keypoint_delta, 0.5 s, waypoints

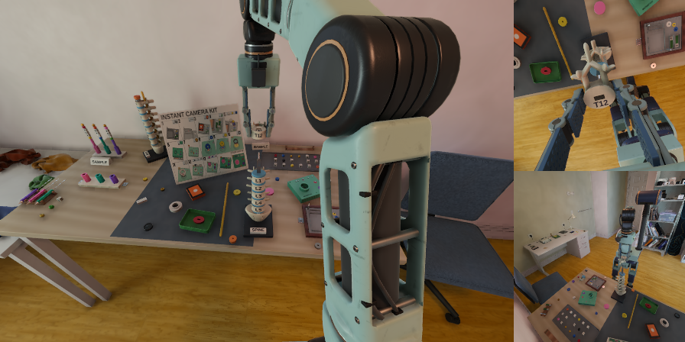R 5 267 520, 1 100 0, 100 -1 -2, 42. Base. Camera 702, 0 63 78, 100 0 0

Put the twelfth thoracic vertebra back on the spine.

R500558499505500500494500501
